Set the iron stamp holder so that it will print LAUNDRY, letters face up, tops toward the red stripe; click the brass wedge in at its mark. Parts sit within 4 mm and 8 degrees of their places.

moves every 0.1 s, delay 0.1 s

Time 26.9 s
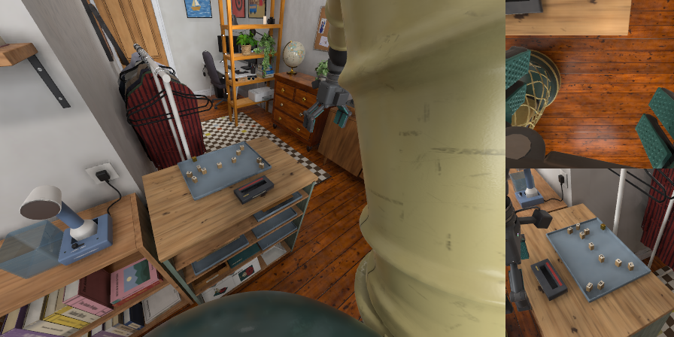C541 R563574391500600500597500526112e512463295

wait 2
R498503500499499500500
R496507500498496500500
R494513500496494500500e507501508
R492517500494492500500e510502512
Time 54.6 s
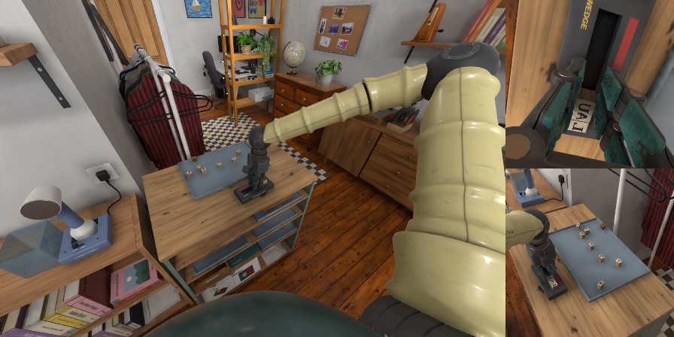C541 R504640387496600501445497583021e606524354

R501504502498500498500e497505504
R502504502
hold
hold
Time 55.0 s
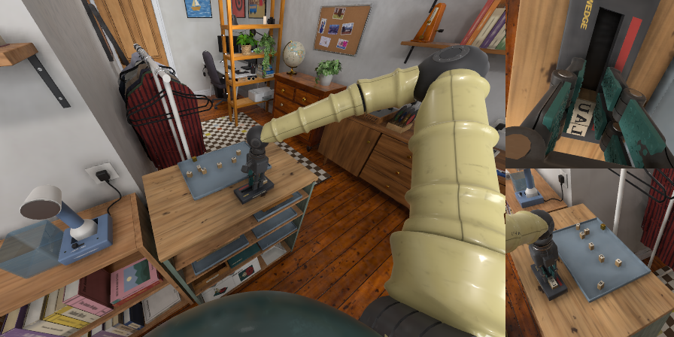C541 R504641387498600499445500583021e605525356

R502501501500500500510
hold
hold
hold
R499498500
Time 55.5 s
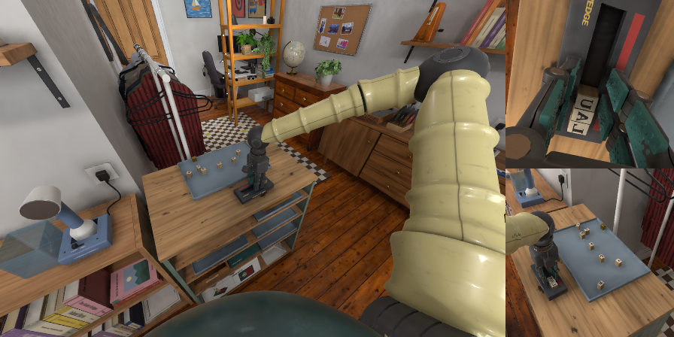C541 R504641387497600498445500583031e605525355

R499492500
R498483500500502500500
R488473503499508501500
R475469506499515502500e485486500
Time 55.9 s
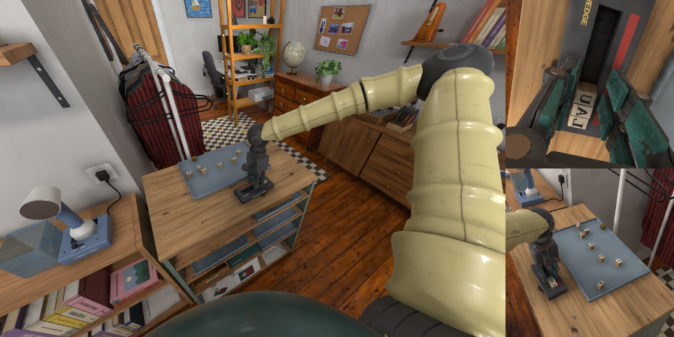C541 R503636388497600498447500585031e605522354

R461475511499525503500e474487506
R452485514498534505500e465488509
R449494515498539506500e458488510
R448498515500541507500e455487508
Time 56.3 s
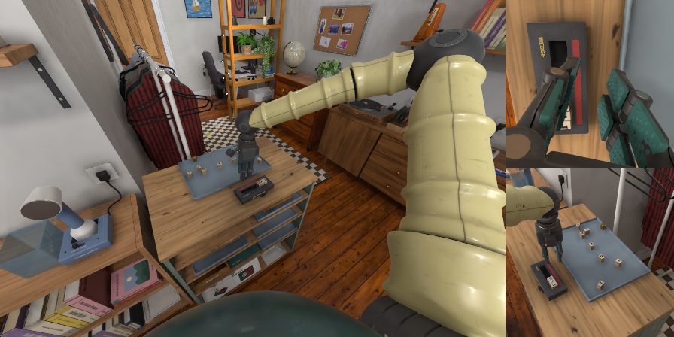C541 R486627393491600499485500599031e591517357

R447499515501542507500e451484505
R447499516502543507500e445480501
R448500516504543506500e438476497
R448500516505542506500
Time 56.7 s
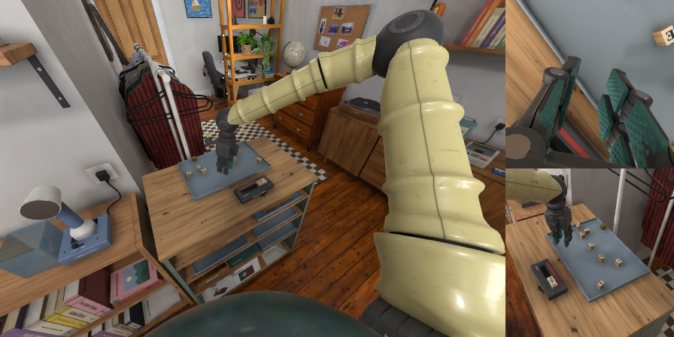C541 R467627399484599507540500592031e574511358

R449500515505540506500
R452500515505539505500
R454502514506538503500e418483479
R455503515507538502500e428499486
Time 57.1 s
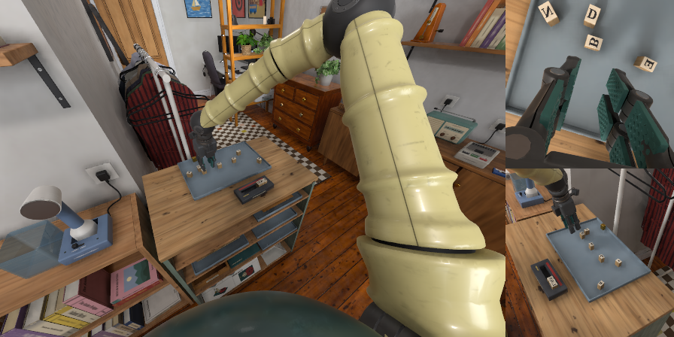C541 R445627405486596522585500553031e542501353

R457508514507536501500e438512493
R462514513506533501500e437517492
R470517510505527501500e446517492
R483517504504517500500e467516497
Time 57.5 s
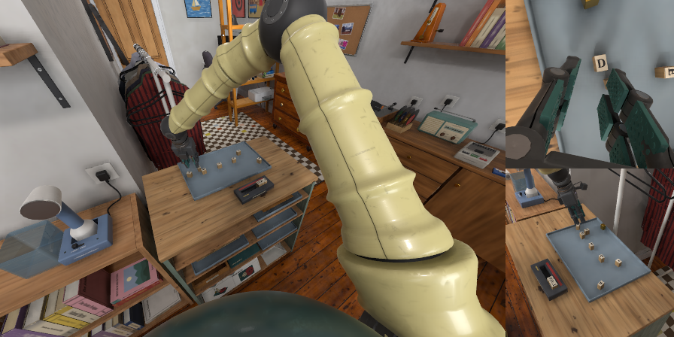C541 R425631412501594535600500498031e509506348

R494513502502509500500
hold
R500501501
hold
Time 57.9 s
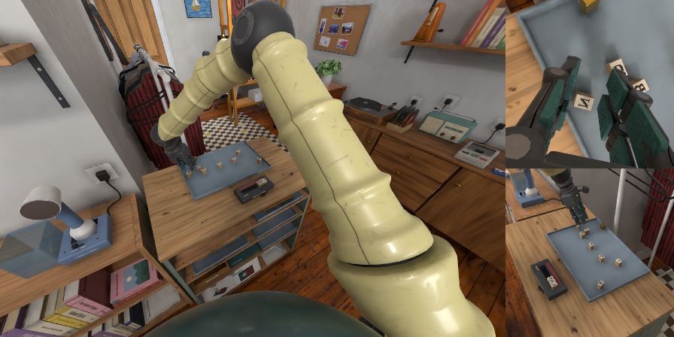C541 R422636413506593537599500485031e504509348

hold
R502507501
R502513500501501500500
R501514500
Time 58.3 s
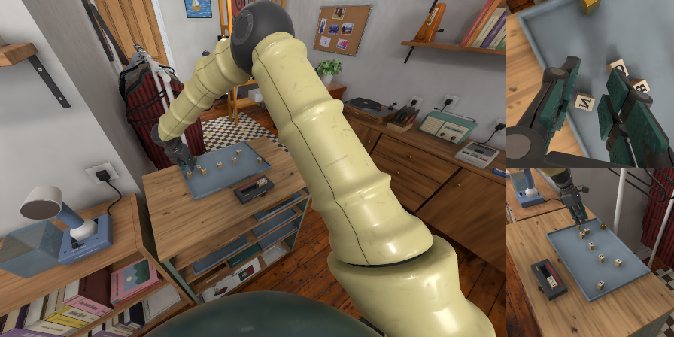C541 R422637413505593537599500485031e504510349

R500511499
R500506499
hold
hold
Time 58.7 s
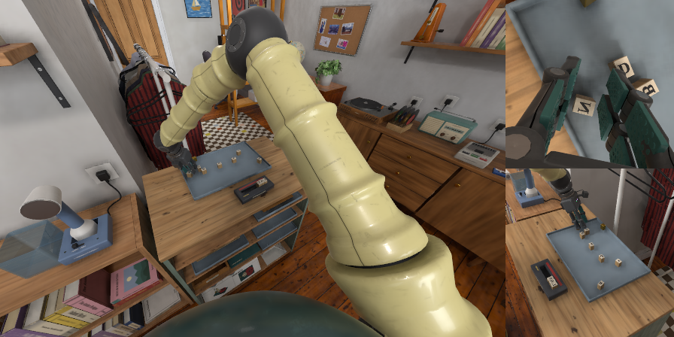C541 R423641413506592538599500485031e502511348

R500500500500500500469
hold
hold
hold
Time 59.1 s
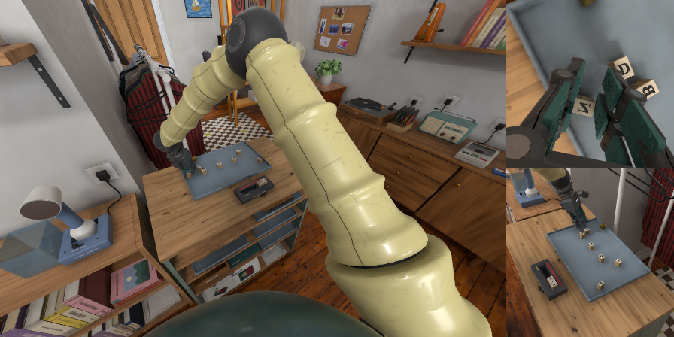C541 R423641413506592538599500485021e502511349

hold
hold
R500490500e505497501
R501479499500499500500e511490499
R509468496500494500500e522480496
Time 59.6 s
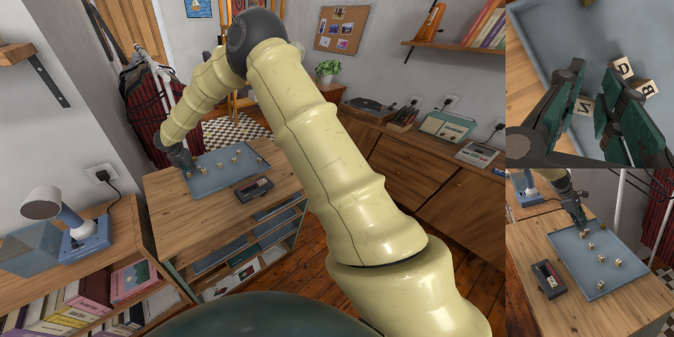C541 R423640413506592538599500485021e503511349

R520464493500487499500e535472495
R533470489500476499500e552471499
R543482485500467498500e566476503
R549493483500461498500e576485507
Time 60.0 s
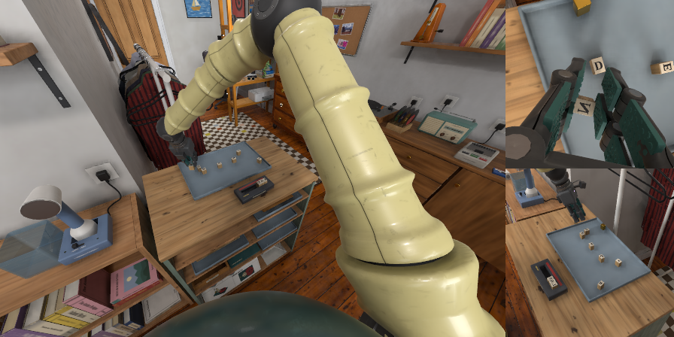C541 R433626409497592539599499511021e525498347

R549497483500458498500e583495511
R547499484501458498500e585505512
R544500485501460498500e584514511
R542500485501462499500e583523510
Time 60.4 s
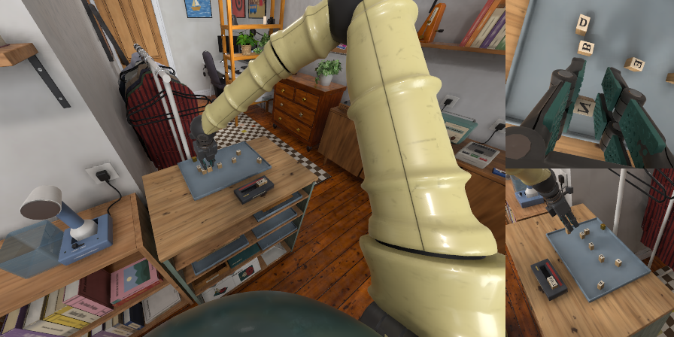C541 R451625403480592534580495560021e550496350

R541500485501464499500e582529507
R540501485501465499500e580535505
R539501486501466500500e576541502
R539501487501466500500e572544499
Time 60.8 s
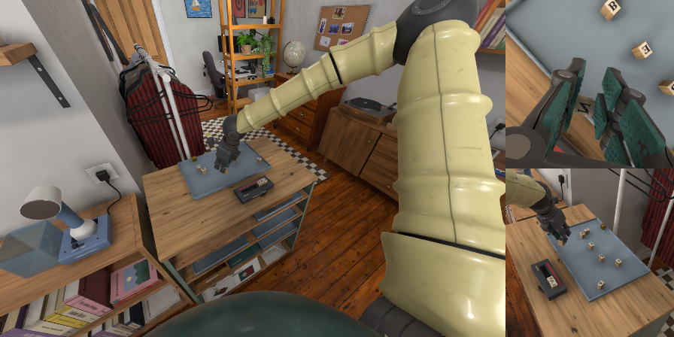C541 R469624396466592521537492593021e585507353

R539502486501466500500e566546496
R540502486501465500500e559545492
R540504486501465500500e552544490
R540507485501466500500e545540489
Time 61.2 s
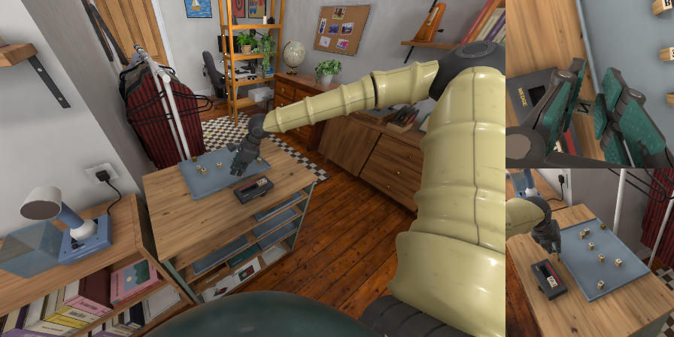C541 R488625390459591502481490598021e619530350

R538511486501470500500
R526514490500479500500
R512514495499489500500
R503509498499495499500
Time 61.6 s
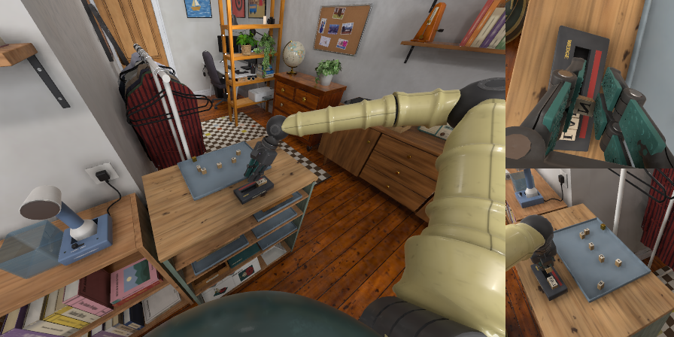C541 R501629385460591488447488584021e629540347

hold
hold
hold
R497503499
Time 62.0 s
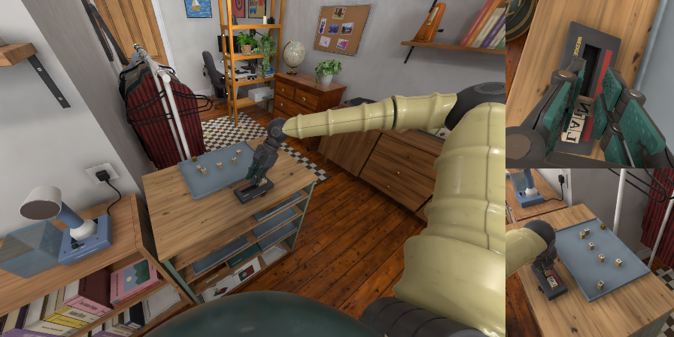C541 R502631384461591486444489582021e629540347

R495505498501500499500
R496508498
R498509498
R500511499
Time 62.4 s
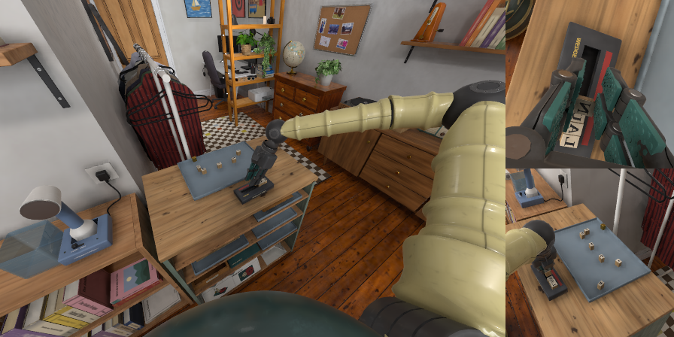C541 R500633384462592487444489582021e627540349

R500511500
R500507499
R500503498
R500502500497500498500
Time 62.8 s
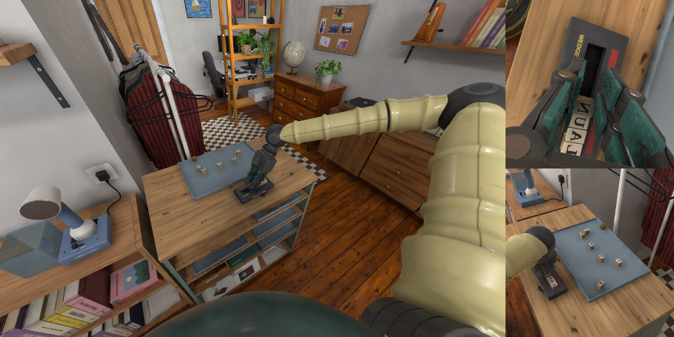C541 R501637384462592487444489582021e627541349

R500504503494500496500
R500505504494500495500
R500504503495501496500e492504507
R500502501e496504504
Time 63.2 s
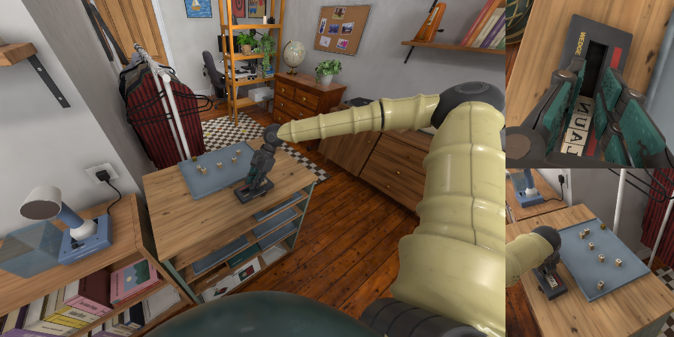C541 R501639385467592480444498583021e622542352

R500503500
hold
hold
hold
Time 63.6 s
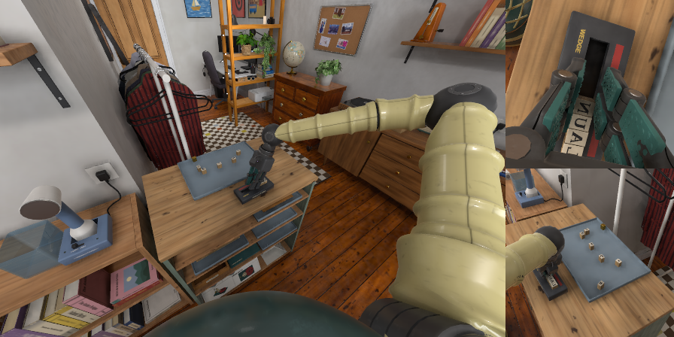C541 R501640385468592479444499583021e622542353

R500500500500500500510
hold
hold
hold
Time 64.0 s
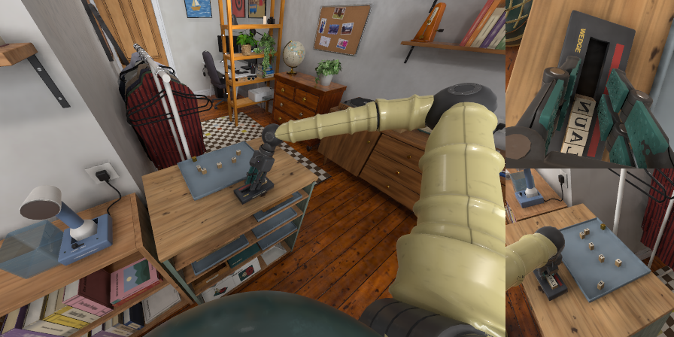C541 R501640385468592479444499583031e622542353

R499494499
R499485499
R495478502501505499500
R487475507501514499500
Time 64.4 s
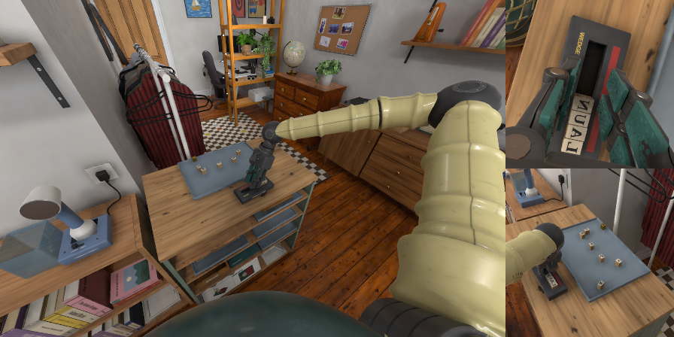C541 R500634385467593480447499585031e622539351

R478478512501524498500
R473485516501532496500e472466503
R471491517501537495500e462462505
R470494517501539495500e454458504
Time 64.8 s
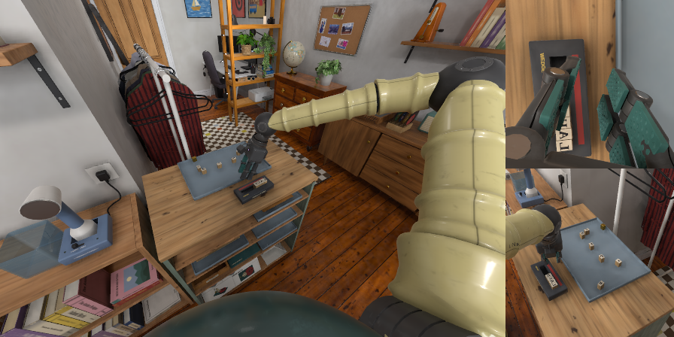C541 R490628392467594496488500599031e611526352

R471496516500540495500e445455503
R471498516499541495500e437456502
R470499517499541495500e431459500
R469500518498542495500
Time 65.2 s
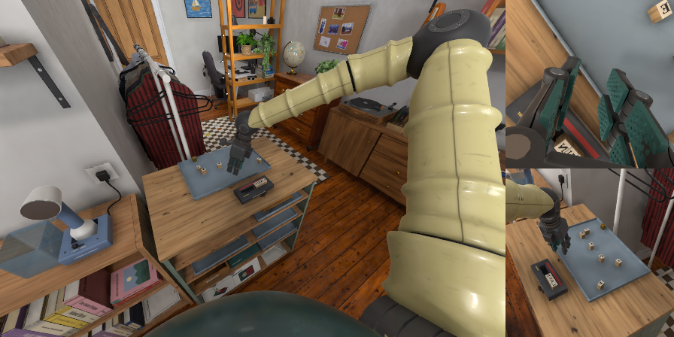C541 R477627399477597512547500588031e585508354

R468500518497544496500
R468500519496545496500e425479496
R468500518496546497500e430490498
R468501518495546498500
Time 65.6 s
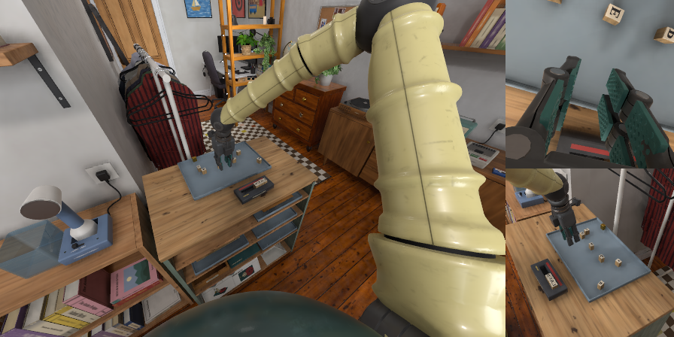C541 R466627406491598516588500548031e561500353

R468501518495545499500
R467501518495545500500e446509500
R467501518495545501500e452514502
R469505518495545502500e456518503
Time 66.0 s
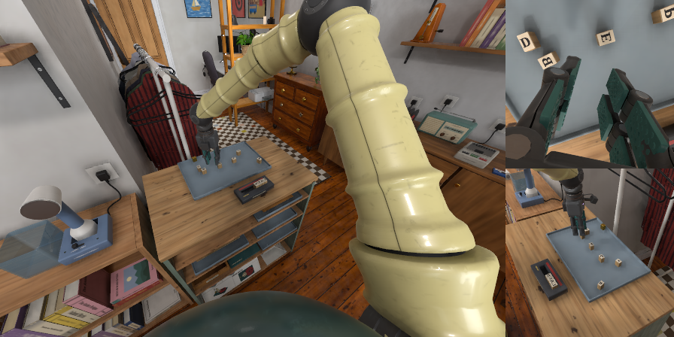C541 R452627414502599510598500482031e535501352

R469507518495545503500e459520503
R470513516496541503500e464523505
R473518514498536503500e470524506
R482521509499526503500e479520505
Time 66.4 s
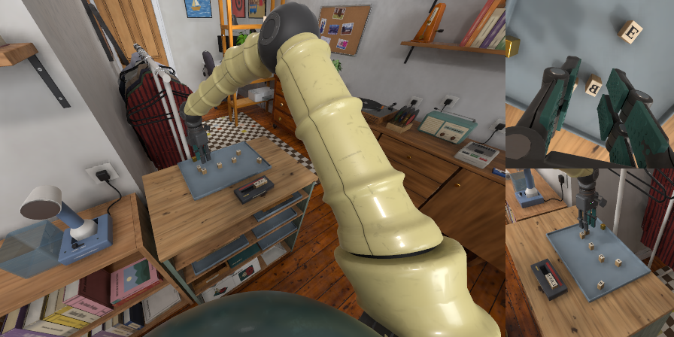C541 R437633422502600501563499422031e514513355

R492519505500515502500
R499511502500506501500
R500504500
hold
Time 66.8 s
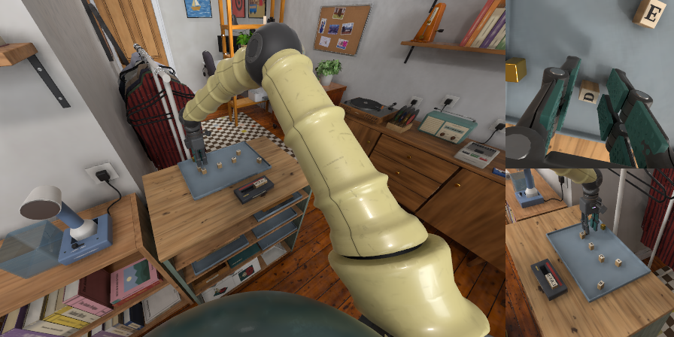C541 R435638424501600500552499414031e511517356

hold
R501502499501500501500
R502505498
R502507499
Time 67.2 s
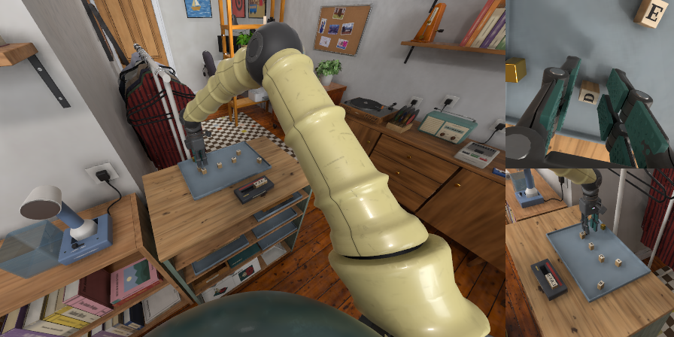C541 R435639423500600501552501414031e511516356

R501508500
R500509500
R499509499
R499506499500501500500
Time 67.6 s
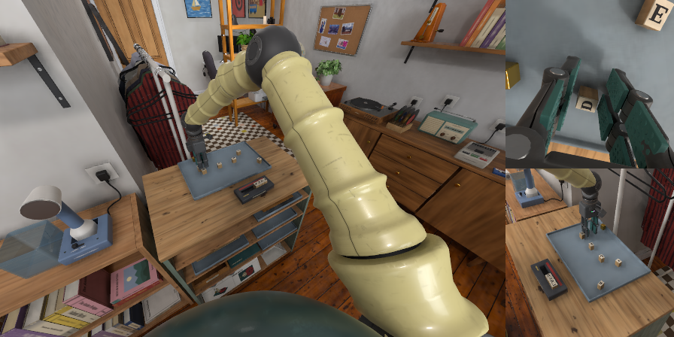C541 R435643423500600501552501414031e510518356

hold
hold
R500499500500500500469
hold
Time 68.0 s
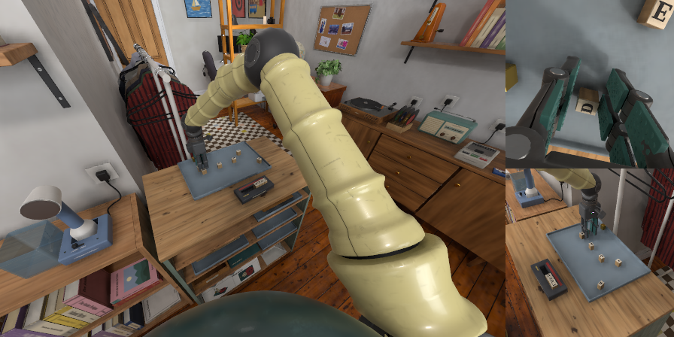C541 R435643423500600501551501414030e510518356

hold
R500500499
hold
hold
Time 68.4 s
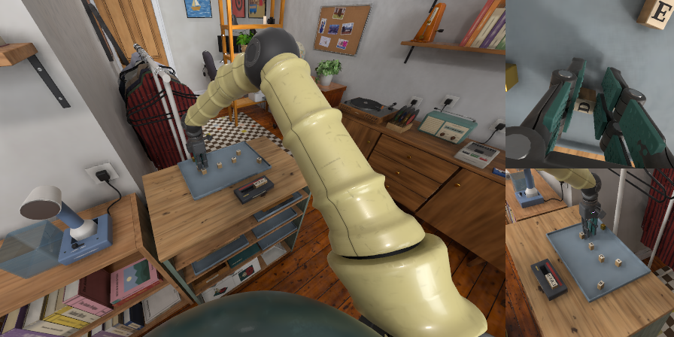C541 R435643423500600501551501414021e510518356

hold
R500491500
R500482500500499500500
R503473498500494500500
R506471495500488500500e518484497
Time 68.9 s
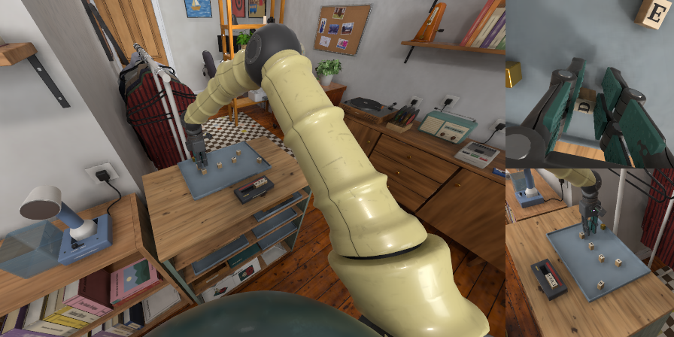C541 R435638423500600501552501415021e512514355

R514474491499478500500e527484500
R521481486499469499500e533486502
R525487483499463499500e537488503
R527492481499459498500e538492504
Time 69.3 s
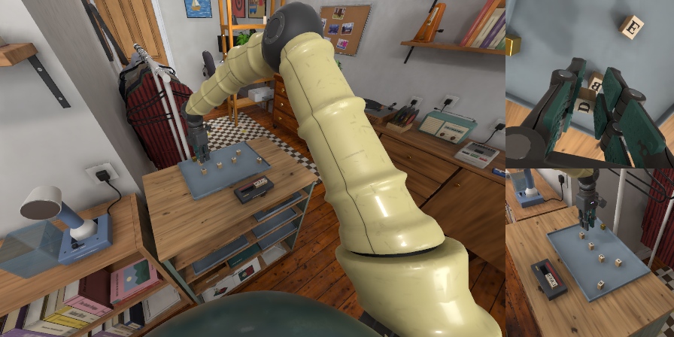C541 R442628418500600500580500440021e525508355

R527495481499457498500e538494504
R528497481499457498500e538496504
R528498481499458498500e538498503
R528499481500458498500e538499503
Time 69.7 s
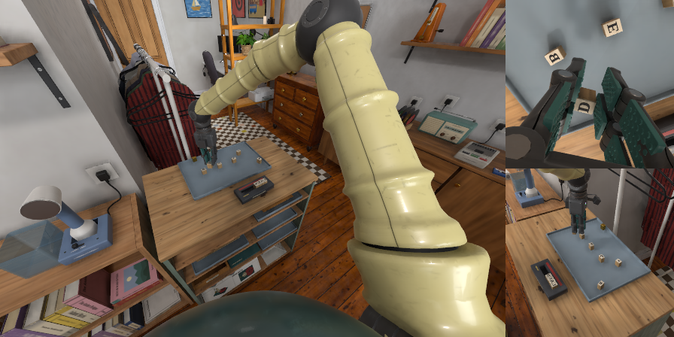C541 R453627411502600500600498491021e538506356

R528500481500457498500e538500502
R527499481500457499500e538500501
R527500481500458499500e539502500
R527500481501458498500e539503499
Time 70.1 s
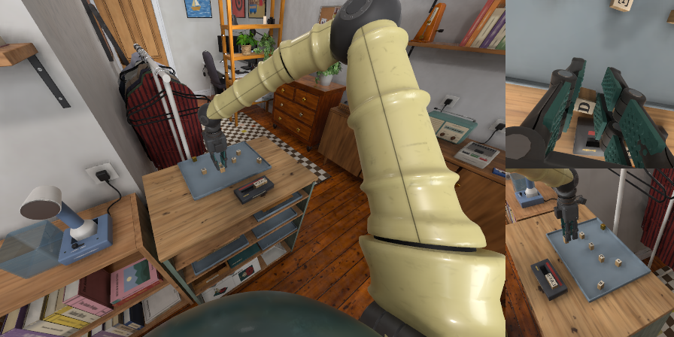C541 R465626403503600503585496553021e554505357

R528501481501458498500e540505499
R528500481501457499500e541506498
R528500481500457499500e542507497
R527501481501458499500e542509496
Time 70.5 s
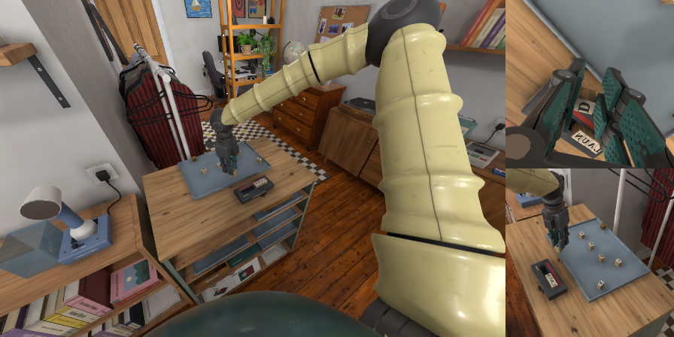C541 R477627395502600507537493593021e572507356

R526501481501458500500e543511495
R527503481501458500500e543513494
R527506481501463500500e540513493
R525509483500470500500e534514494
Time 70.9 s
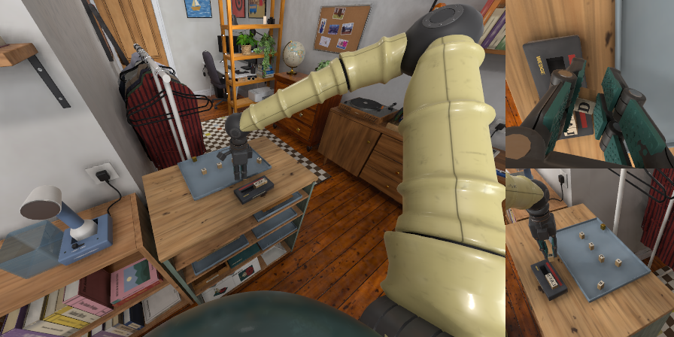C541 R488627387498600508474491596021e591511354

R517512488500480499500e521512498
R508513494500490499500
R502508498500496500500
hold
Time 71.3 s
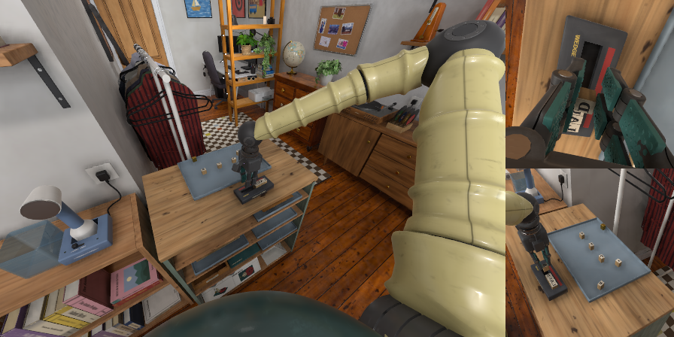C541 R496632382495600508445491583021e601516352

R500500499
hold
hold
hold
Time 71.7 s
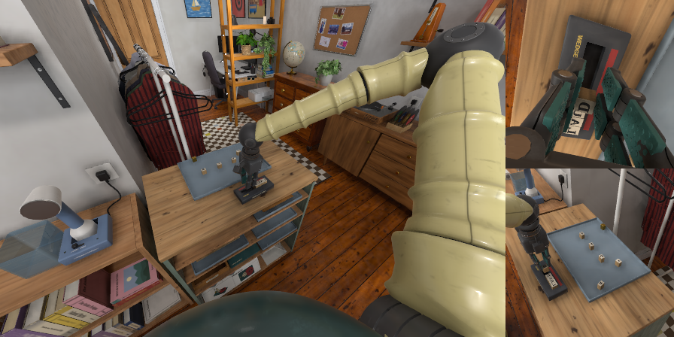C541 R496633381495600508444491583021e601516353

R500506500500501499500
R499513500
R499515500
R500511500
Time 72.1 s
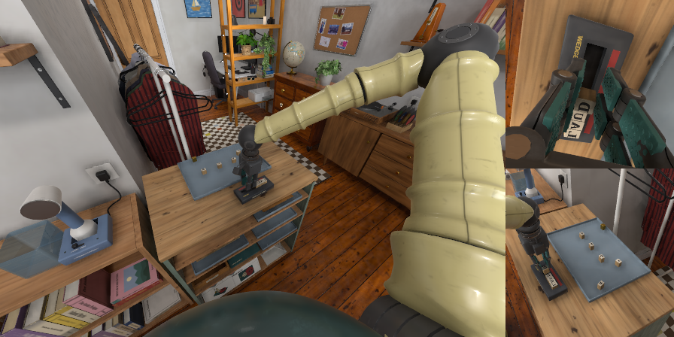C541 R496636381496600508445491583021e599517354

R501506499
R501503498
R500503500497501498500
R500505502494501496500
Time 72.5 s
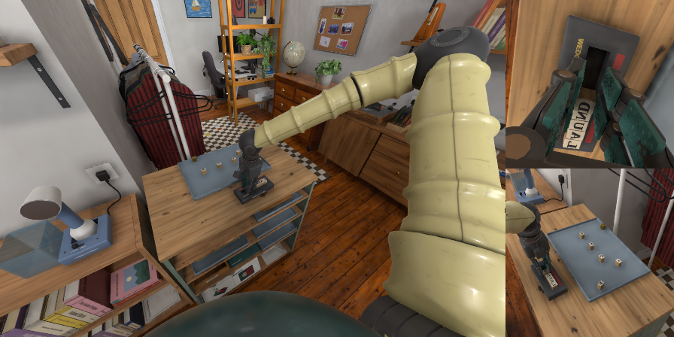C541 R496639381496600508445491583021e598518355

R500506503494500496500
R500504503495500497500
R500502502e498506504
R500502500
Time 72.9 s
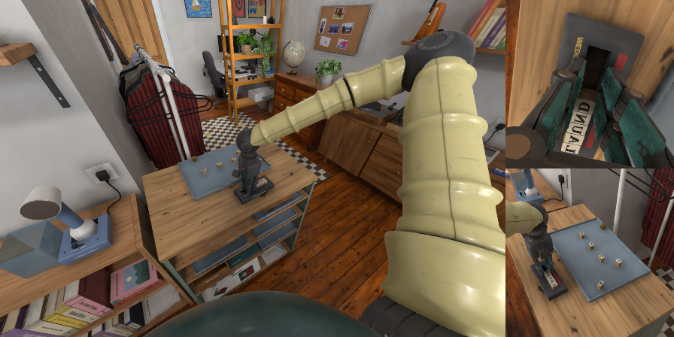C541 R496641383501600499445501584021e595520357

hold
hold
R500501500500500500517
hold
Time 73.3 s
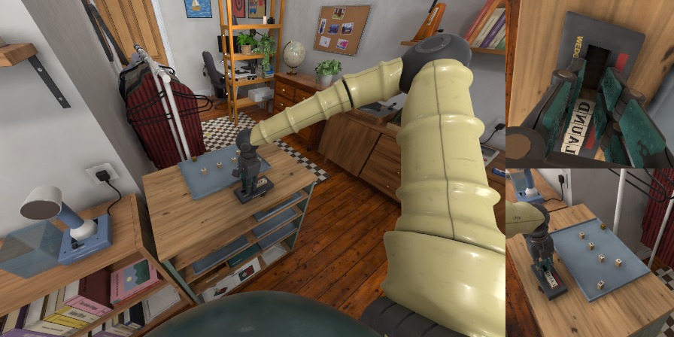C541 R497641383501600499445501584021e595521358

hold
hold
R499495499
R499487499
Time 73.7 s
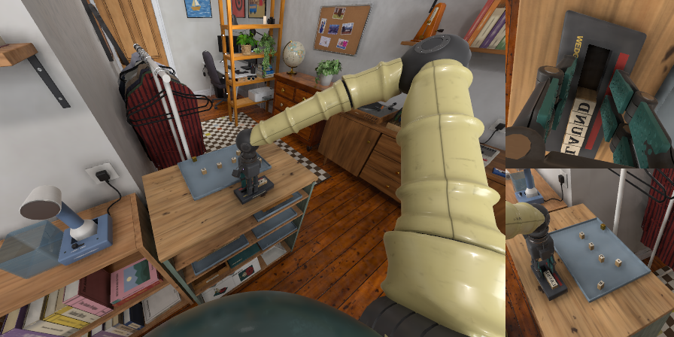C541 R497642382501600499445501584038e595521357

R501481504500504500500
R503479510500512500500
R505482518500521500500e503493494
R506488523500530500500e501494496
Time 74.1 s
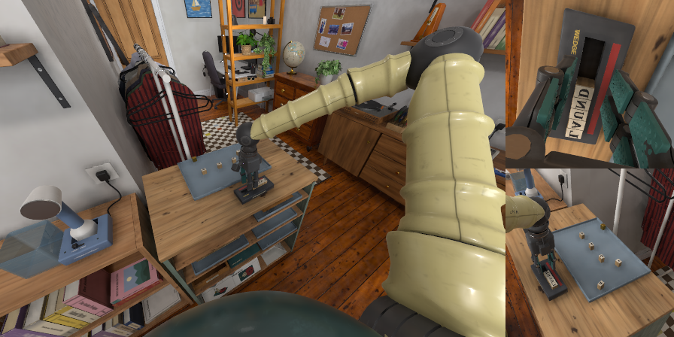C541 R497635385501600499452501588038e597517355

R506492526500536500500e498493497
R506495527500540500500e494492498
R507497527500541500500e492493499
R507498527500541500500e492492499
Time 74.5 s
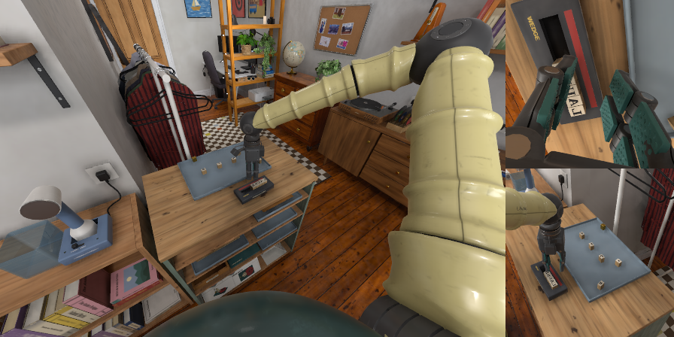C541 R500631397500600499509501600038e595514354

R508498527501540500500e490492499
R507499527501540499500e488493500
R507499527501541500500e487493500
R507500527501541500500e486493501
